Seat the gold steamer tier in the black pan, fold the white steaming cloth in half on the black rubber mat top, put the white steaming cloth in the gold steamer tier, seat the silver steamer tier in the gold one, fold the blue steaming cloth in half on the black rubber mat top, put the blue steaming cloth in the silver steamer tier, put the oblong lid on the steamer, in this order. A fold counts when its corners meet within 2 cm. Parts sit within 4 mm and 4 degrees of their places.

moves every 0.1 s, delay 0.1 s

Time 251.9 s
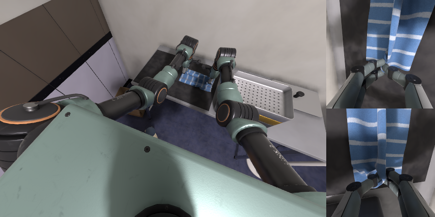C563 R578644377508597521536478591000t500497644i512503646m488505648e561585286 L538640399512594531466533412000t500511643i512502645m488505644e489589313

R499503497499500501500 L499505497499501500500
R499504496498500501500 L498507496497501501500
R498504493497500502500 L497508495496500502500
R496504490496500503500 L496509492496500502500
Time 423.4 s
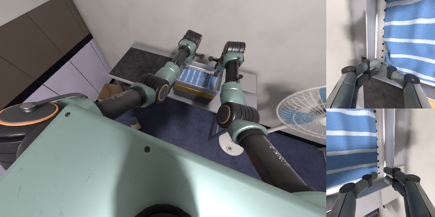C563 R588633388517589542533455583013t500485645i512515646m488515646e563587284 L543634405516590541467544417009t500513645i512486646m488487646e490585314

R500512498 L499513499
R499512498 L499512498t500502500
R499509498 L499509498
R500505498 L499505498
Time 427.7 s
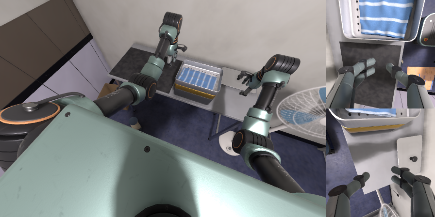C563 R620630344513595527547470583048t500467645i512532646m488532646e584606261 L512622396505599513463514408024t500521646i512480647m488480647e478589320

R531519465495503502500
R531520464494503502500
R531521465494503503500
R531520466495503503500
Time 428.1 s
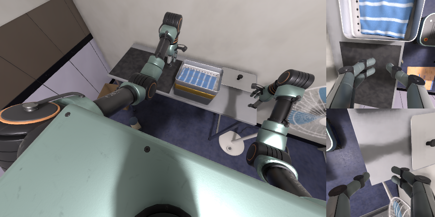C563 R634639329510598518551479583048t500467645i512532646m488532646e595608251 L513622396505599513463514408024t500521646i512480647m488480647e478589320

R531521464495503502500
R529519466496503502500
R527517469496502502500
R522513475496502501500
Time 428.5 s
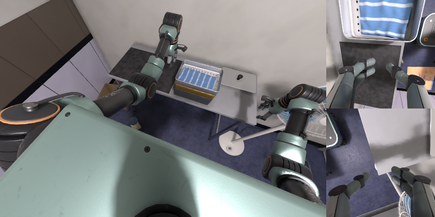C563 R648648315507599511555487582048t500467645i512532646m488532646e604606240 L512622396505599513463514408024t500521646i512480647m488480647e478589320

R514509482497502501500
R507504491
hold
hold
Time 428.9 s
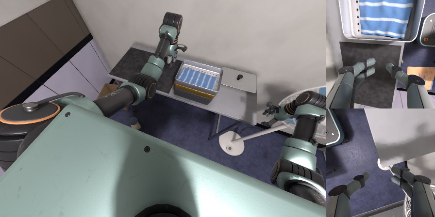C563 R652651310506599508557490582048t500467645i512532646m488532646e607605238 L512622396505599513463514408024t500521646i512480647m488480647e478589320

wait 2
L498499499
R498498500
R497498500
hold
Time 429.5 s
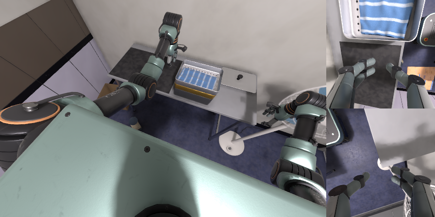C563 R652651310506599509557489582048t500467645i512532646m488532646e607605238 L512622396505599513463514408024t500521646i512480647m488480647e478589320

hold
hold
B504500502
B512500507
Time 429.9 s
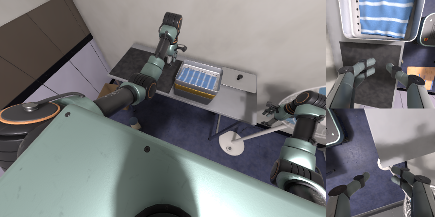C563 R652651310506599509557489582048t500467645i512532646m488532646e607606239 L512622396505599513463514408024t500521646i512480647m488480647e478589320

B522499512
B532498518
B542497523
B548497526
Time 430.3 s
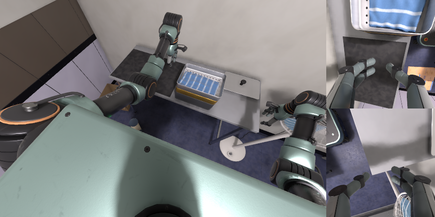C563 R652651311506599509557489582048t500467645i512532646m488532646e607605240 L513622397505599513463514408024t500521646i512480647m488480647e478589321

B553497528
B555498530
B555498530
B551497529
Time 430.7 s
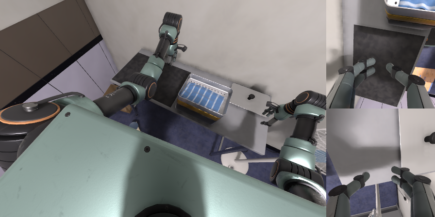C563 R651651310506599508557490582048t500467645i512532646m488532646e606605238 L512622396505599513463514408024t500521646i512480647m488480647e477589320

B547497527
B542498523
B534498518
B524499514
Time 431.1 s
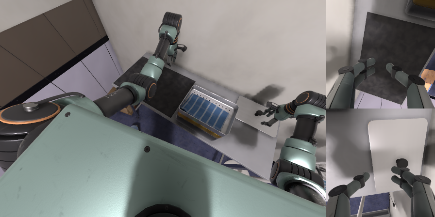C563 R651651309506599508557490582048t500467645i512532646m488532646e606605236 L512622396505599513463514408024t500521646i512480647m488480647e477589318

B514499509
hold
hold
hold
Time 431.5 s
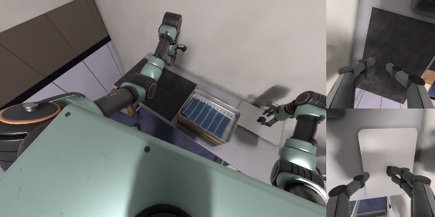C563 R651651310506599508557490582048t500467645i512532646m488532646e607606237 L512622396505599513463514408024t500521646i512480647m488480647e477590319

hold
hold
L499501502
R499499500
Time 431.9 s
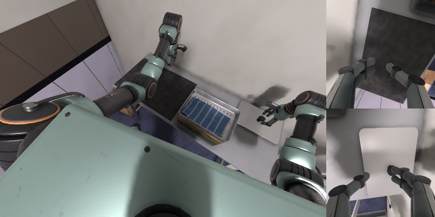C563 R652651310506599508557490582048t500467645i512532646m488532646e606605238 L512622396505599513463514408024t500521646i512480647m488480647e478589320

hold
hold
hold
R504501502
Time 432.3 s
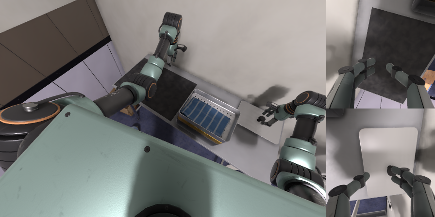C563 R652651310506599509557489582048t500467645i512532646m488532646e607605238 L512622396505599513463514408024t500521646i512480647m488480647e478589320

R510503506
R516506510
R521509511
R519513510
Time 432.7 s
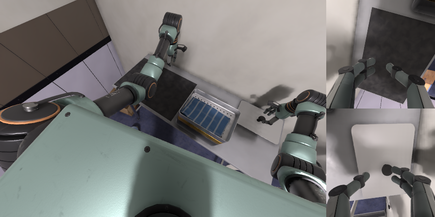C563 R659654314506599508557490582048t500467645i512532646m488532646e608601245 L512622396505599513463514408024t500521646i512480647m488480647e478589320

R514516507
R506519503
R501520500
R499519499
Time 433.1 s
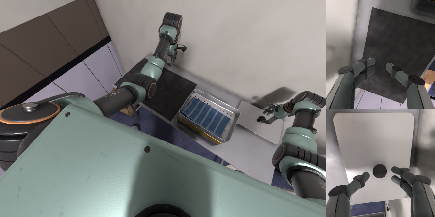C563 R663663316506599508557490582048t500467645i512532646m488532646e608597251 L512622396505599513463514408024t500521646i512480647m488480647e478589320

R499516499
R499512499
R499507500
R498502499
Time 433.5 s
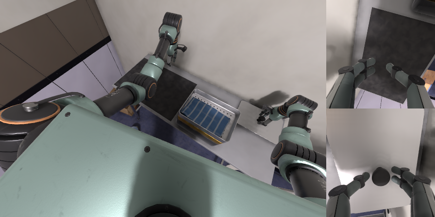C563 R663669316506599508557490582048t500467645i512532646m488532646e607597253 L512622396505599513463514408024t500521646i512480647m488480647e478589320

hold
hold
R499498499
hold
Rt500504500i500496500m500496500
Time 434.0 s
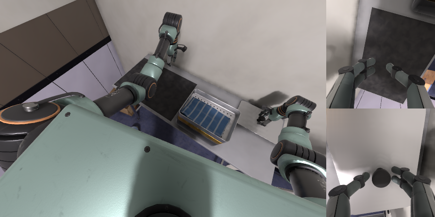C563 R663670316506599509557489582048t500467645i512532646m488532646e607597253 L512622396505599513463514408024t500521646i512480647m488480647e478589320

Ri500495500m500495500
Rt500504500
Rt500504500i500495500m500495500
Rt500504500i500496500m500496500
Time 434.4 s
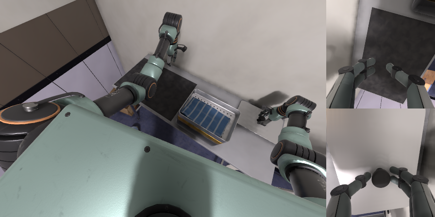C563 R663670316506599509557490582039t500471645i512527646m488527646e607597253 L512622396505599513463514408024t500521646i512480647m488480647e478589320

Rt500504500i500496500m500496500
Rt500504500i500496500m500496500
Rt500504500i500496500m500496500
Rt500504500i500496500m500496500
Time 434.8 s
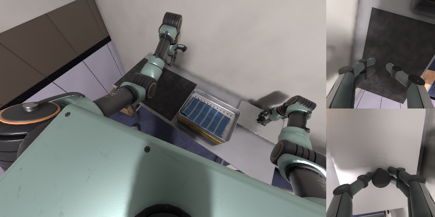C563 R663670316506599509557490582029t500476645i512522646m488522646e607597253 L512622396505599513463514408024t500521646i512480647m488480647e478589320

Rt500504500i500496500m500496500
Rt500504500i500496500m500496500
Rt500499500i500496500m500496500
Ri500496500m500496500
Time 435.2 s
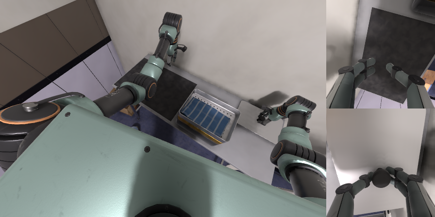C563 R663670316506599509557489582023t500478645i512518647m488518647e607597253 L512622396505599513463514408024t500521646i512480647m488480647e478589320

Rt500504499i500497499m500497499
Rt500517494i500491496m500491496
Rt500527488i500484493m500484493
Rt500527487i500481492m500481492
Rt500522489i500480492m500480492
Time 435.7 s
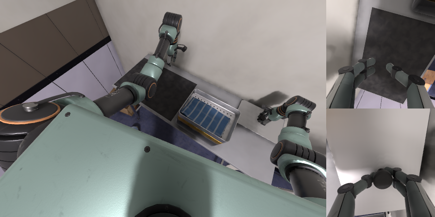C563 R663670316506599508557490582012t500486643i512515645m488516645e607597252 L512622396505599513463514408024t500521646i512480647m488480647e477589320

Rt500520490
R499493499
R499488499
R498478499
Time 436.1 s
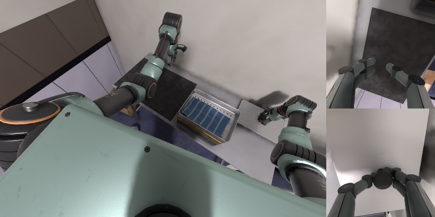C563 R663668316506599508557490582012t500486643i512514645m488515645e607597252 L512622396505599513463514408024t500521646i512480647m488480647e477589320

R498466499
R498455499
R498449499
R499445499
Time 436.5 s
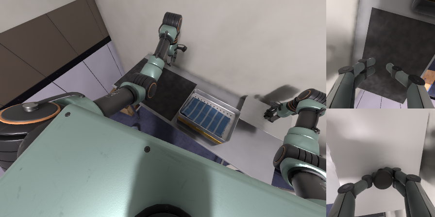C563 R663651316506599509557489582012t500486643i512514645m488515645e609597249 L512622396505599513463514408024t500521646i512480647m488480647e477589320

R499444499
R498445500
R495448502
R487458506
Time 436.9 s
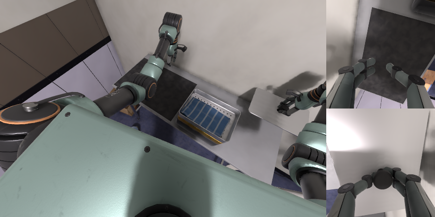C563 R662628317506599509557489582012t500486643i512514645m488515645e613592250 L512622396505599513463514408024t500521646i512480647m488480647e477589320

R478472512
R467486520500499500500
R458495526500498500500
R455500528
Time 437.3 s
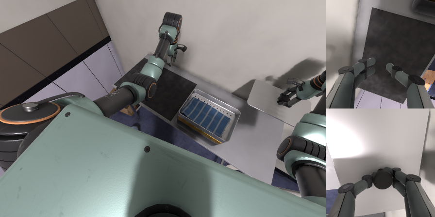C563 R649621325506599509556489582012t500486643i512514645m488515645e607593257 L512622396505599513463514408024t500521646i512480647m488480647e477589320

R454501529500499500500
R455501527500499500500
R454500527500498500500
R454499527
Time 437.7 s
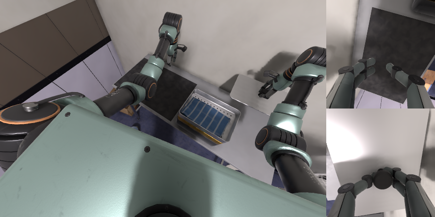C563 R630622338506599508554490583012t500486643i512514645m488515645e593596267 L512622396505599513463514408024t500521646i512480647m488480647e478589319

R454499527501499500500
R454496526
R454493525500499500500
R454491524
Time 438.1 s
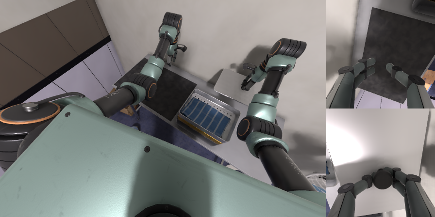C563 R610621350506599509553489584012t500486643i512514645m488515645e579594276 L512622396505599513463514408024t500521646i512480647m488480647e478589319

R453490524
R455490522501499500500
R459490520
R470492515
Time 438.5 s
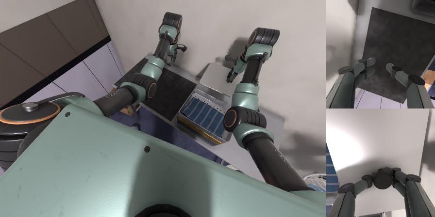C563 R591618360506599509552489585012t500486643i512514645m488515645e567589283 L512622396505599513463514408024t500521646i512480647m488480647e478589319

R480494509t500520491i500481491m500480491
R491496503
hold
hold
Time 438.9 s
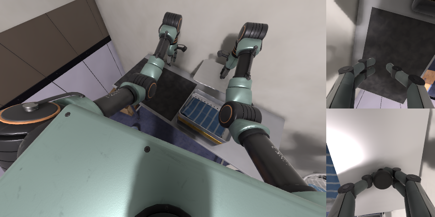C563 R585617363506599509552489585012t500485643i512514645m488514645e564586285 L512622396505599513463514408024t500521646i512480647m488480647e478589319

hold
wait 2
R500499498
R501499497
hold
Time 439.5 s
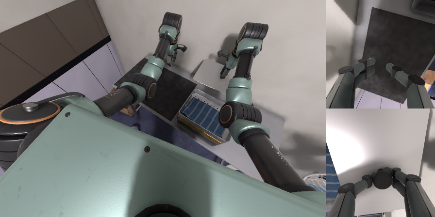C563 R585617363506599509552489585012t500485643i512514645m488514645e564587284 L512622396505599513463514408024t500521646i512480647m488480647e478589319

hold
hold
B497501500
B489502498
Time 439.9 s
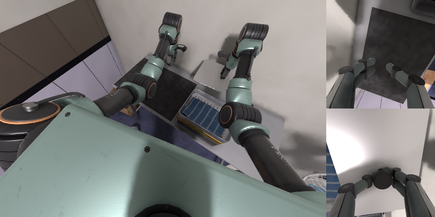C563 R586617363506599509552489585012t500485643i512514645m488514645e564587284 L512622396505599513463514408024t500521646i512480647m488480647e477589319

B476505496
B462507494
B451509492
B445511491
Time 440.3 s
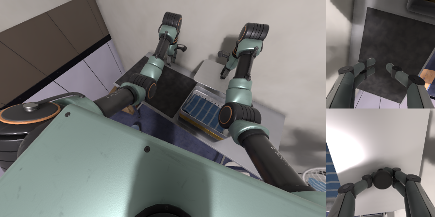C564 R585618361505599509552490585012t500485643i512514645m488514645e561587279 L512623395505599513463513408024t500521646i512480647m488480647e475590314

B441512490
B441512490
B445511491
B453510492
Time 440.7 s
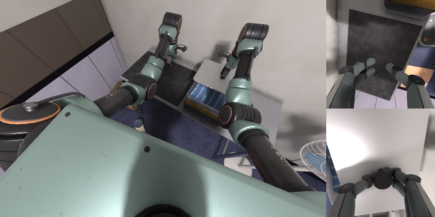C563 R586617363506599510552489585012t500485643i512514645m488514645e563587283 L512622396505599513463514408024t500521646i512480647m488480647e477589318

B461508494
B472505496
B487502498
hold
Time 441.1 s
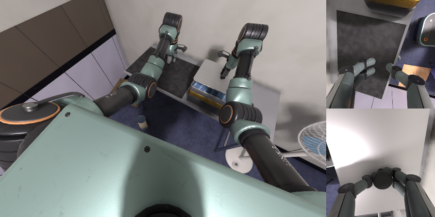C563 R586617364506599510552489585012t500485643i512514645m488514645e566586286 L513622397505599513463514408024t500521646i512480647m488480647e479589321

hold
hold
hold
R497494494500499500500
